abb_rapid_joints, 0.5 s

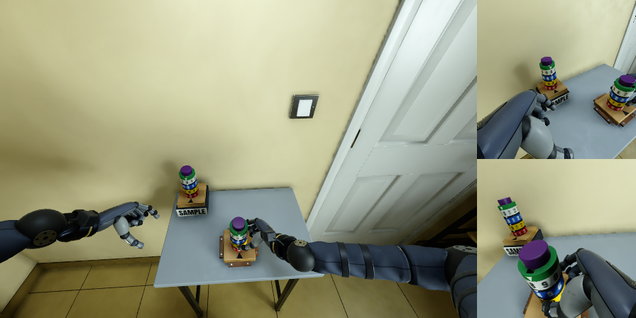R joints 44 48 -91 116 -11 -36 134, 441 -35 71, 7 74 -67, 100 -10 -1, 35, tips 15 12 124, 15 78 125, 6 45 62, -10 43 56, -22 42 51. L joints 110 84 -135 125 81 -23 38, 423 241 185, -10 -49 -87, -98 21 0, 51, tips 15 -2 124, 15 -92 125, 6 -44 74, -10 -41 66, -21 -39 60. Torso joints 739. Base. Camera 135 -5 680, 76 -4 -64, -6 -100 0
T_ROB_R: MoveAbsJ [44.3,48.3,-91.2,116.3,-10.9,-36.4,133.8], vmax, fine, tool0;
T_ROB_R: g_MoveTo 34.9;
T_ROB_R: Set_thumb [14.9,11.7,124.4];
T_ROB_R: Set_index [15.1,78.4,125.3];
T_ROB_R: Set_middle [6.4,44.9,62.4];
T_ROB_R: Set_ring [-10.1,43.1,55.5];
T_ROB_R: Set_little [-21.9,41.8,50.8];
T_ROB_L: MoveAbsJ [110.0,84.2,-134.6,125.4,81.4,-22.5,37.7], vmax, fine, tool0;
T_ROB_L: g_MoveTo 50.7;
T_ROB_L: Set_thumb [15.1,-2.0,124.3];
T_ROB_L: Set_index [14.5,-91.6,125.2];
T_ROB_L: Set_middle [6.2,-43.8,74.2];
T_ROB_L: Set_ring [-9.7,-40.6,66.3];
T_ROB_L: Set_little [-21.4,-39.0,59.6];
Set_torso [739.4];
Set_base [0.0,0.0,0.0];

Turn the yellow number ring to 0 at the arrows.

T_ROB_R: MoveAbsJ [32.8,40.1,-85.2,120.4,-21.0,-65.5,142.4], vmax, fine, tool0;
T_ROB_R: g_MoveTo 19.5;
T_ROB_R: Set_thumb [15.2,24.1,123.4];
T_ROB_R: Set_index [16.2,66.1,123.5];
T_ROB_R: Set_middle [6.5,44.9,62.3];
T_ROB_R: Set_ring [-10.4,42.6,55.6];
T_ROB_R: Set_little [-21.2,40.9,51.6];
T_ROB_L: Set_thumb [15.3,-1.2,124.0];
T_ROB_L: Set_index [14.7,-90.9,125.0];
T_ROB_L: Set_middle [6.3,-43.9,74.3];
T_ROB_L: Set_little [-20.8,-39.1,59.1];
Set_base [-0.1,0.0,0.0];
